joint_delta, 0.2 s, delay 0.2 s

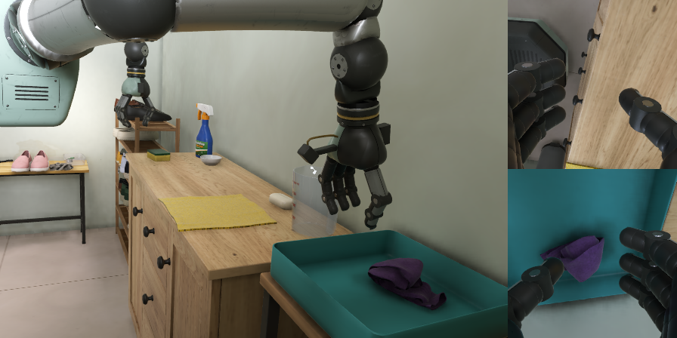R joints 28 93 -22 88 -82 8 6, 447 -621 157, 25 7 -97, 13 98 11, 47, tips 0 -34 145, 23 31 147, 0 31 147, -23 31 147. L joints 137 63 -131 128 -79 17 -31, 410 329 174, 0 0 -100, 100 -1 0, 45, tips 0 32 145, 23 -30 146, 0 -30 147, -23 -30 147. Torso joints 670. Base. Camera -58 -1040 353, 56 80 -22, 82 -56 7

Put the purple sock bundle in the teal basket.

R217551708514577529533499t500501500i500500500m500500500r500500500 L500500500500501500500501t500500500i500500500m500501500r500500500 B500500500
